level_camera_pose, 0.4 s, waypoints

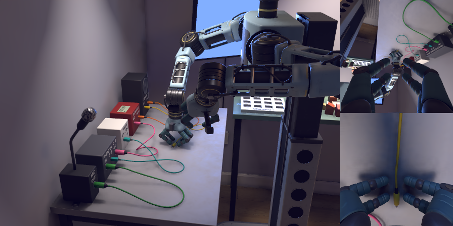R 13 725 1285, 0 100 0, 92 0 -38, 23, tips 19 -20 108, 19 20 108, -19 20 108, -19 -20 108. L 71 423 905, -10 74 66, -99 0 -15, 25, tips 19 21 131, 19 -20 131, -19 -20 131, -19 21 131. Base. Camera 717, -1 41 91, 100 2 0
R503681571500600500592500462023t500500500i500500500m500500500r500500500 L518606476490574566401500485025t500500500i500500500m500500500r500500500 B500500500

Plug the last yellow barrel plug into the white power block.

R503682571500600500592500462010t500507501i500493501m500493501r500507501 L518606476490574566401500485026r500501500
